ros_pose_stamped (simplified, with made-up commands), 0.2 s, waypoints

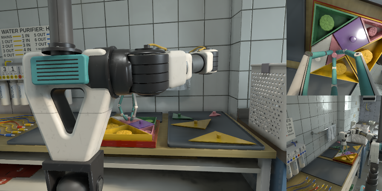R 470 -58 69, 0 5 -100, -96 29 2, 12, tips 0 -11 198, 9 6 198, -13 7 199. Base. Camera -410 -253 324, 98 13 -15, 13 -99 -4
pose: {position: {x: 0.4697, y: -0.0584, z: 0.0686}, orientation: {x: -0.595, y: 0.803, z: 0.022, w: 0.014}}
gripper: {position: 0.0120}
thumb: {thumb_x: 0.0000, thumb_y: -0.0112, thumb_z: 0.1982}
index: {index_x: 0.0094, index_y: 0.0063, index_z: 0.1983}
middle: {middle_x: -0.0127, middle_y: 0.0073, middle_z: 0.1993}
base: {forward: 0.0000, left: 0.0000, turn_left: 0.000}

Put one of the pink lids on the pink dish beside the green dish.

pose: {position: {x: 0.4700, y: -0.0588, z: 0.0685}, orientation: {x: -0.595, y: 0.803, z: 0.022, w: 0.014}}
gripper: {position: 0.0124}
thumb: {thumb_x: 0.0000, thumb_y: -0.0122, thumb_z: 0.1982}
index: {index_x: 0.0104, index_y: 0.0063, index_z: 0.1983}
middle: {middle_x: -0.0137, middle_y: 0.0073, middle_z: 0.1993}
base: {forward: 0.0000, left: -0.0001, turn_left: 0.000}
